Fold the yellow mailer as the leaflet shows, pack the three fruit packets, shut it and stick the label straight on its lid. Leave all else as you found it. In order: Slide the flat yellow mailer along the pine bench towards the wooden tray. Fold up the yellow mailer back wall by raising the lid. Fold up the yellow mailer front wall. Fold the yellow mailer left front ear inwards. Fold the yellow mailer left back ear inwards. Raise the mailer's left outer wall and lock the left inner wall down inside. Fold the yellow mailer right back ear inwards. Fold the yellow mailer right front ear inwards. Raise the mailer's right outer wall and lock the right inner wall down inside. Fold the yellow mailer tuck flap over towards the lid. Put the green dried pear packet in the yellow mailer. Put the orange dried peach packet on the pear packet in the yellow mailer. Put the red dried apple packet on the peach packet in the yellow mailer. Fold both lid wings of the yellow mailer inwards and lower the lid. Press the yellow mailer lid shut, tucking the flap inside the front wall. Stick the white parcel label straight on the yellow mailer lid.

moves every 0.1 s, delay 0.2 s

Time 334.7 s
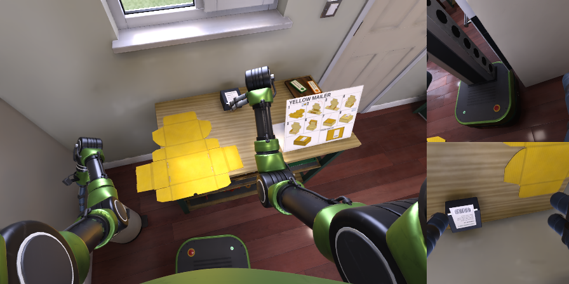C560 R529666390467591527409477465100t500441645i512558646m488558646e543646291 L377703299531551420413550499126t500575645i512426647m488426647e419648271 E495559

R478500496 L519486561530483499500
R478501496 L523480560530481499500
R478500497 L526475558529480498500
R477500497 L529471556528479497500
R477500497 L531467555528479496500
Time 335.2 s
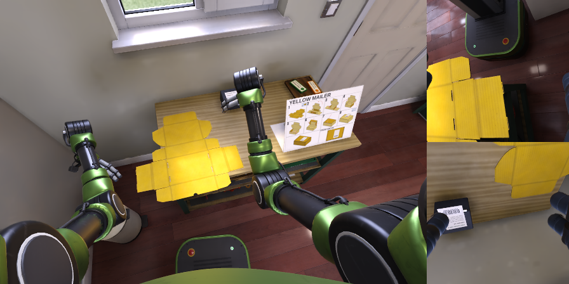C560 R520666389467591527409477465100t500441645i512558646m488558646e540646291 L384699324546577456414551499126t500575645i512426647m488426647e418647274 E495559

R477500497 L533464554527479495500
R478500497 L534462553527479495500
R477500496 L534461553527479495500
R478500496 L535459553527478495500
R477500496 L535458554526478495500
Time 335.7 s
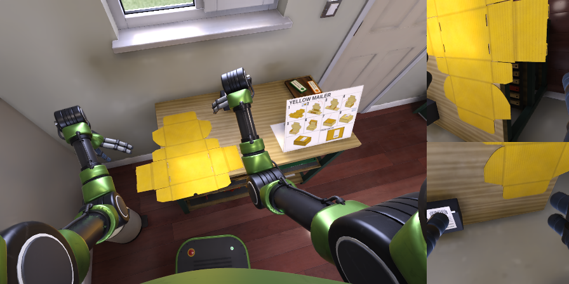C560 R510666389467591527409477465100t500441645i512558646m488558646e536645291 L397686348557582502418557495126t500575645i512426647m488426647e421648273 E495559

R477500496 L536457553526478495500
R477500496 L536457553525478495500
R477500496 L535457550524478494500
R478500496 L533458546522480494500
R482499497 L527464536518484494500
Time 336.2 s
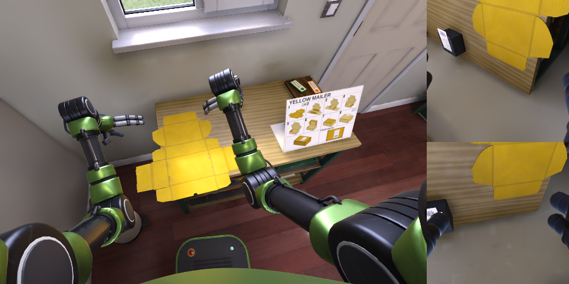C560 R500667388467591527409477465100t500441645i512558646m488558646e532644291 L411669371554570547423564492126t500575645i512426647m488426647e426650271 E495559

R487499498 L520472526514488496500
R493499498 L512483514509493497500
hold
hold
hold
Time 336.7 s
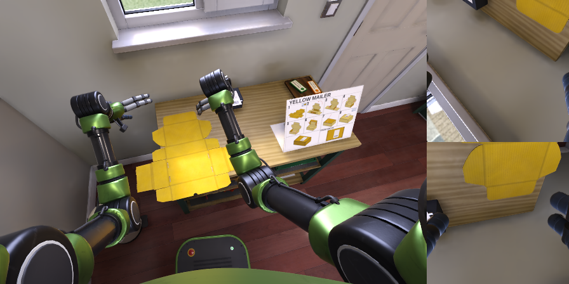C560 R495667387467591527409477465100t500441645i512558646m488558646e530643292 L419658382548557567428569492126t500575645i512426647m488426647e429650271 E495559

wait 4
R502499500
L501499499
hold
hold
hold
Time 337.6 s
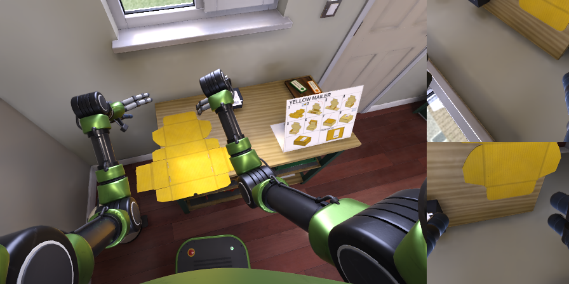C560 R495667387467590527409477465100t500441645i512558646m488558646e530643292 L419658382548556567429570493126t500575645i512426647m488426647e429650271 E495559

B499496503
B495484513
B491468525
R505499497 B487456535
B487452537
B488456533
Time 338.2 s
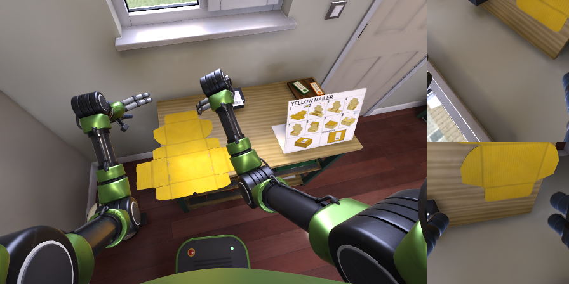C560 R497667387467591527409477465100t500441645i512558646m488558646e535643291 L421659381549556567429570492126t500575645i512426647m488426647e435650268 E495559

B491469524
B496487511
hold
hold
hold
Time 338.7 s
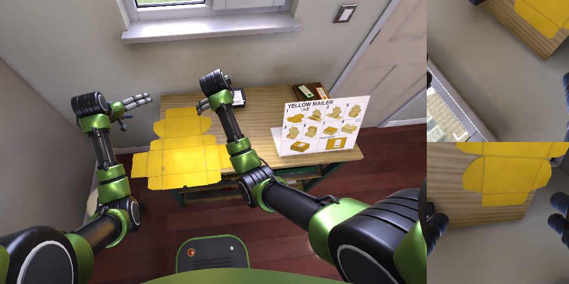C560 R493667388466590527409476465100t500441645i512558646m488558646e526643293 L417657383548557567428569493126t500575645i512426647m488426647e425650272 E495559

hold
hold
hold
hold
hold
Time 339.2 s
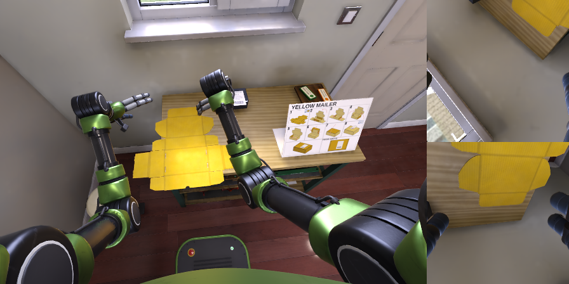C560 R495667387467590527409477465100t500441645i512558646m488558646e530643292 L419658382548556567429570493126t500575645i512426647m488426647e429651271 E495559

hold
hold
hold
hold
hold
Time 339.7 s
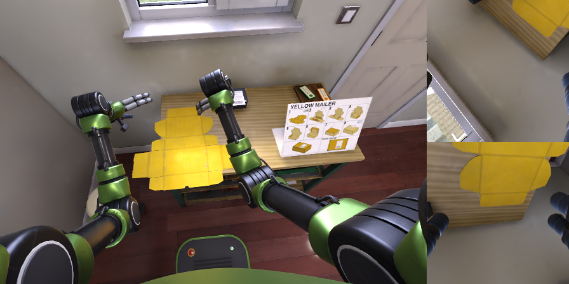C560 R495667387467591527409477465100t500441645i512558646m488558646e531643292 L419658382548556567429570493126t500575645i512426647m488426647e430650271 E495559

R501500499 L501500499
R500504499e500504502 L500504499e500504502
R500510499e500510502 L500510499e500510502
R501517499e500517502 L501517499e500518502
R501523499e500523501 L501523499e500523501
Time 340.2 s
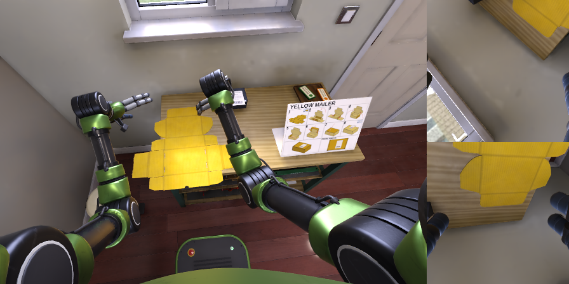C560 R495667387467590527409477465100t500441645i512558646m488558646e530644292 L419658382548556567429570493126t500575645i512426647m488426647e429651271 E495559

R501529499e500526500 L501529499e500526500
R501532499e500527500 L501532499e500528499
R501531499e500528500 L501531499e500528500
R501530499e500528501 L501530499e500528500
R501527499e500527501 L501527499e500528502
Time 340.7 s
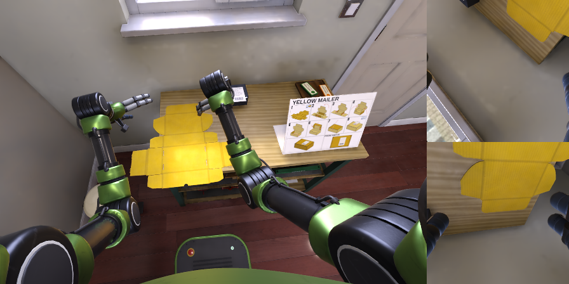C560 R495668387467591527409477465100t500441645i512558646m488558646e530645291 L419660382548556567429570493126t500575645i512426647m488426647e429652270 E495559

R501527499e500527501 L501527499e500527502
R501527499e500527501 L501527499e500527501
R501526499e500527502 L501526499e500527502
R501527499e500527502 L501527499e500528501
R501527499e500527501 L501527499e500528501
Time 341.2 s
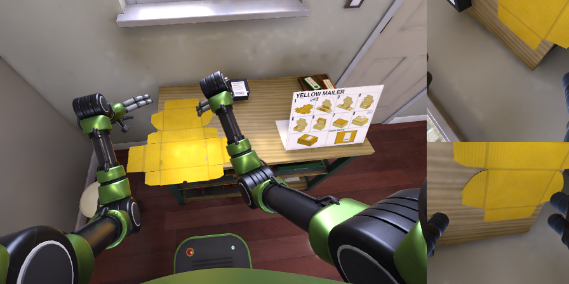C560 R495669387467590527409477465100t500441645i512558646m488558646e530645291 L419660382548556567429570493126t500575645i512426647m488426647e429652270 E495559

R500526499e499527502 L501526499e500527502
R500526499e499527502 L501526499e500527502
R500526499e499527502 L500526499e499527502
R501527499e500527501 L500527499e500527501
R501527499e500527501 L500526499e500527501
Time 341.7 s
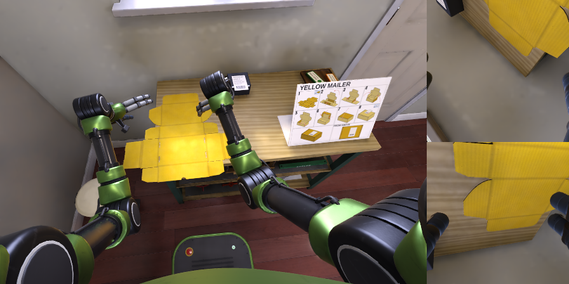C560 R495668387467590527409477465100t500441645i512558646m488558646e530643292 L419660382548556567429570493126t500575645i512426647m488426647e429651271 E495559

R501527499e500527501 L501527499e500527501
R501527499e500527501 L501526499e500527501
R501527499e500527501 L501526499e500527501
R501524499e499526502 L501524499e499527502
R501520499e499526503 L501520499e499526504
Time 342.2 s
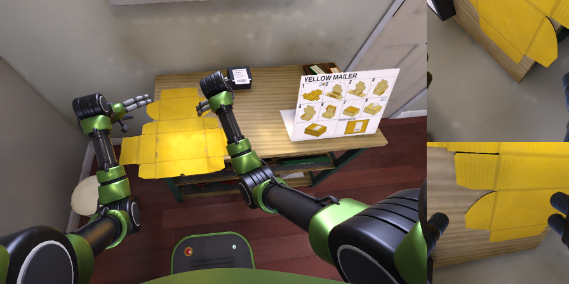C560 R495668387467590527409477465100t500441645i512558646m488558646e530644292 L419660382548556567429570493126t500575645i512426647m488426647e429652271 E495559

R501513499e499519503 L501513499e499519504
hold
hold
hold
R500507497502500501500 L500506498500500499500
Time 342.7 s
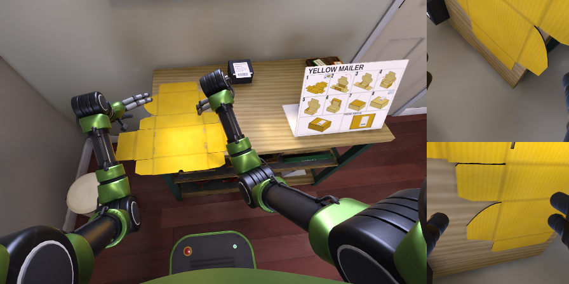C560 R495666387467590527409477465100t500441645i512558646m488558646e530643292 L419658382548557567429570493126t500575645i512426647m488426647e429650271 E495559

R500515496504501502500 L500514496500500498500
R500526493508502504500 L499524494500500497500
R500533492510503505500 L499532493501500496500
R501536492511503505500 L499534494501499496500
R501533494509502505500 L499532495501499496500
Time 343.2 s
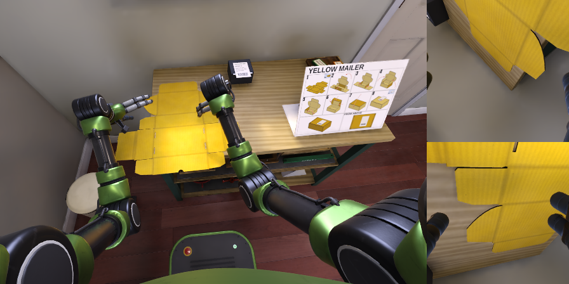C560 R495672386465588532409477465100t500441645i512558646m488558646e532647286 L419663381550555567430571493126t500575645i512426647m488426647e429652268 E495559

R501528496507501503500 L500526497
R501522498504501502500 L500521498
R500515499 L500514499
R500509499 L500510499
R500506499
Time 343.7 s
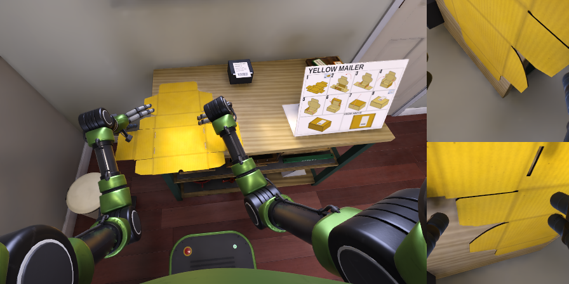C560 R495684385462583541410476465100t500441645i512558646m488558646e536651278 L418674380551553568433574493126t500575645i512426647m488426647e430653265 E495559

hold
hold
R501505499
Rt500499500
Rt500498501
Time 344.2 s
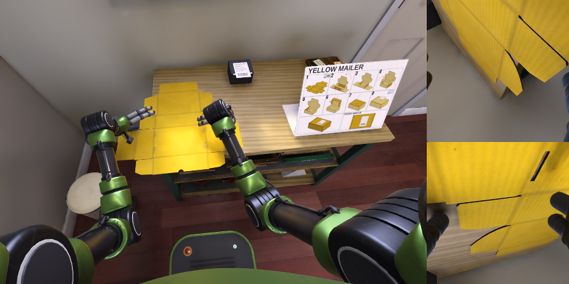C560 R495684386463582543409477465099t500442645i512558646m488558646e535651279 L418676380551553568433574493126t500575645i512426647m488426647e430653265 E495559

hold
L501499500
hold
L502499501
hold
hold
Rt500497499
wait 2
R500505498 L502500498
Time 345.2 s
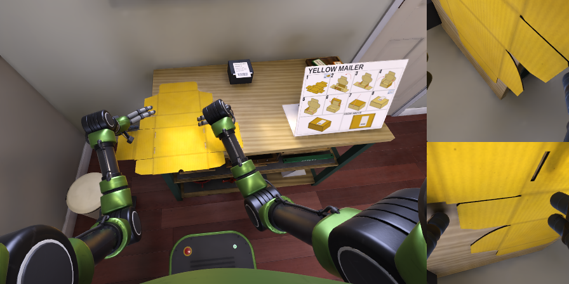C560 R495684386463582543409478465100t500441645i512558646m488558646e535651279 L418676381551553568433574493126t500575645i512426647m488426647e430653265 E495559

R499505496 L504499497
R498504493 L508499494
R499504489 L512498493500501499500
R507504487499500502500 L518496492499502497500
R517504487500501503500t500501501 L524495492499503494500
R528504489501501503500 L529494492498503492500
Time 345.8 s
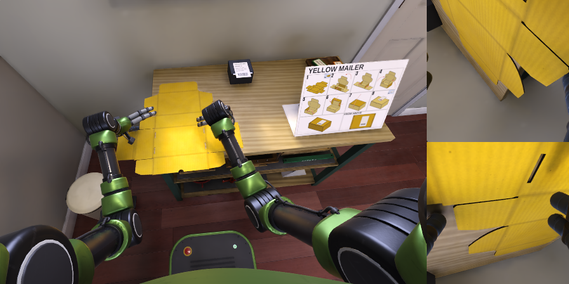C560 R494684384463582543409478465103t500438645i512558646m488558646e536652276 L421676379552553567434575493126t500575645i512426647m488426647e431654263 E495559

R537504490502502504500 L533494493498504491500
R542504491t500498500 L535493494498505490500
R544504492502502503500 L536494494498505490500
R544504492502502503500t500496499 L535495494498505489500
R544505492502502503500t500495499 L539499493498505488500t500495502
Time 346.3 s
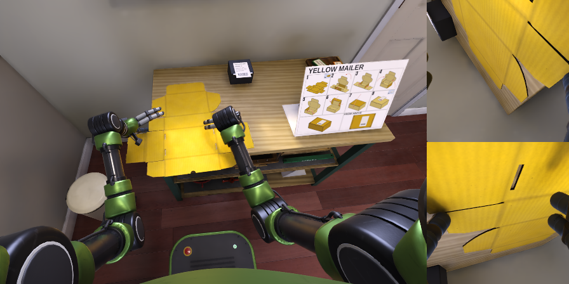C560 R505684380461579547409477465097t500443646i512558646m488558646e542655269 L433673376560548564442581494126t500577645i512426647m488426647e433654262 E495559

R545504492502502503500t500494499 L544502491496506486500t500488506
R546504492502502503500t500494499 L549505489495506483500t500479510
R545504491502502503500t500493498 L551508487494505480500t500470516
R541504490503502503500 L551509486493505477500t500460522
R502500500500500500500t500493499 L503499500500500500500t500450527 B500500500
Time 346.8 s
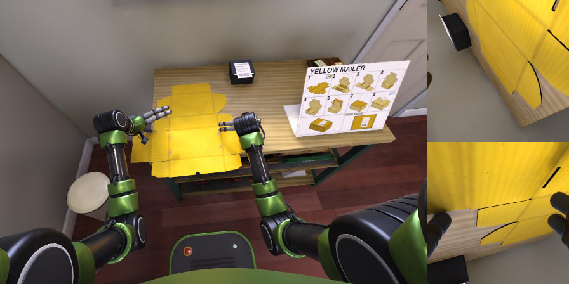C560 R523684378460576551409476465098t500443646i512558646m488558646e549657260 L443670375567546559443582500126t500604626i512426647m488426647e436654262 E495559

Rt500494499 L499499501500498500500t500442532
Lt500438531
Lt500448520
Rt500501500 Lt500502499
Lt500521495
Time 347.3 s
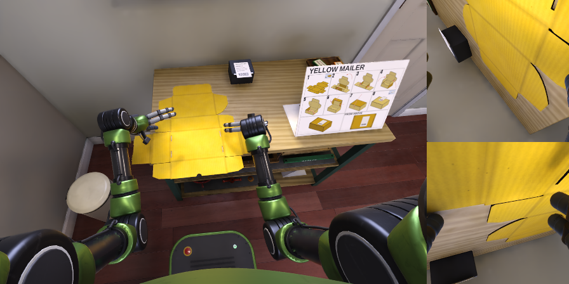C560 R523684378460576552409477465104t500437644i512558646m488558646e547657260 L444669375566549557439579503114t500557651i512426647m488426647e435654262 E495559

Rt500502501 L495499499500499496500t500523494
Rt500503501 L493498499499500495500
Rt500504501 L487496498498500492500
Rt500504501 L481494498497500488500t500502499
L476494498496500486500
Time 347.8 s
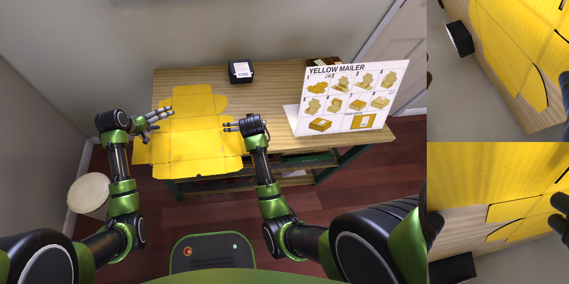C560 R523684378460576552409477465103t500438645i512558646m488558646e547657260 L441669375569544558446584501126t500574646i512426647m488426647e434654262 E495559

Rt500503501 L473495498496500484500
Rt500503501 L476498498496500486500
L481503498497500489500
L489508498
L495510499499500497500
